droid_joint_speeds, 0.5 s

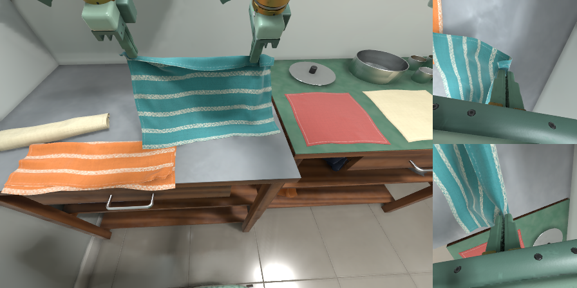R joints 131 24 -99 79 -117 99 -65, 670 -125 973, 34 -1 -94, 94 0 34, 2. L joints 122 30 -82 80 122 -115 -3, 670 176 994, 35 0 -94, 94 -1 35, 2. Torso joints 155. Base. Head -3 52. Camera 231 -4 1178, 61 -3 -79, -5 -100 0

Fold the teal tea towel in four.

[-0.30, -0.21, -0.02, -0.53, -0.06, -0.33, -0.12, 0.97, -0.26, -0.22, 0.03, -0.51, -0.47, 0.40, -0.48, 0.97, -0.001, 0.000, 0.000, 0.000, 0.00, 0.00]
